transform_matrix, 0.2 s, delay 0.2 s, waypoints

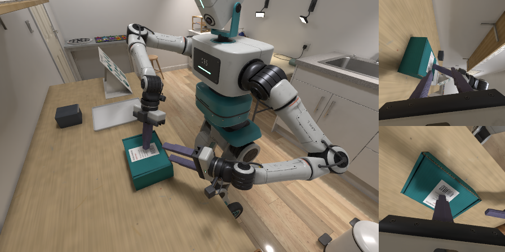R 449 62 900, 27 15 -95, -50 87 0, 0. L 390 191 956, 55 -82 -14, 25 0 97, 61. Base. Camera 513 600 1404, -35 -71 -61, -90 44 0
right matrix: -0.825 -0.495 0.272 0.449 -0.470 0.869 0.154 0.062 -0.312 0.000 -0.950 0.900; gripper: 0.000
left matrix: 0.795 0.246 0.554 0.390 0.572 -0.001 -0.820 0.191 -0.201 0.969 -0.142 0.956; gripper: 0.061
base: 0.000 0.000 0.000

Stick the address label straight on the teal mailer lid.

right matrix: -0.830 -0.486 0.273 0.419 -0.463 0.874 0.150 0.062 -0.311 -0.002 -0.950 0.891
left matrix: 0.797 0.246 0.551 0.389 0.569 0.000 -0.822 0.191 -0.202 0.969 -0.141 0.956
base: 0.000 0.000 0.001
